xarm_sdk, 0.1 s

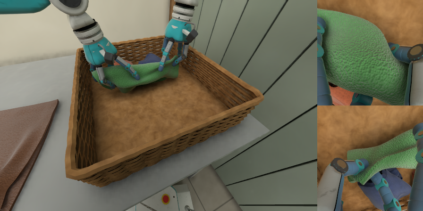R 542 -94 85, -7 17 -98, 61 79 9, 5, tips 0 -12 122, 76 0 122, 0 6 120, -81 0 120. L 492 104 62, 6 -17 -98, -97 23 -10, 6, tips 0 34 122, 77 0 121, 0 14 118, -76 0 122. Base. Head -6 49. Camera 155 -8 291, 66 -7 -75, -10 -99 0
right.set_servo_cartesian([542.2, -93.5, 84.6, 174.6, -8.8, 143.3])
right.set_gripper_position(35)
right.move_thumb(0.0, -12.4, 122.3)
right.move_index(75.6, 0.0, 121.6)
right.move_middle(0.0, 6.1, 119.5)
right.move_ring(-81.1, 0.0, 119.9)
left.set_servo_cartesian([491.6, 104.1, 62.3, -174.3, -8.4, -104.0])
left.set_gripper_position(43)
left.move_thumb(0.0, 33.9, 122.5)
left.move_index(77.4, 0.0, 120.7)
left.move_middle(0.0, 14.1, 117.6)
left.move_ring(-75.7, 0.0, 121.6)
base.move(0.0, 0.0, 0.0)
head.move(-5.8, 48.6)

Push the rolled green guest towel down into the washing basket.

right.set_servo_cartesian([532.4, -97.5, 78.3, 174.5, -8.3, 144.2])
right.set_gripper_position(0)
right.move_thumb(0.0, 6.0, 110.4)
right.move_index(75.7, 0.0, 121.5)
right.move_middle(0.0, -14.2, 105.1)
right.move_ring(-84.3, 0.0, 117.3)
left.set_servo_cartesian([481.6, 100.2, 56.0, -174.3, -8.0, -104.6])
left.set_gripper_position(0)
left.move_thumb(0.0, 7.6, 111.6)
left.move_index(74.8, 0.0, 122.3)
left.move_middle(0.0, 38.1, 92.9)
left.move_ring(-75.4, 0.0, 121.5)
